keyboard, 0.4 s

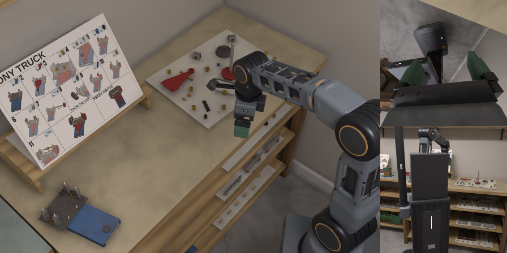R 151 924 822, 0 100 0, 24 0 97, 94. Base. Camera 1186, 0 76 65, 100 0 0

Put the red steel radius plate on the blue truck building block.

> d1 B 84 -9 -12.1
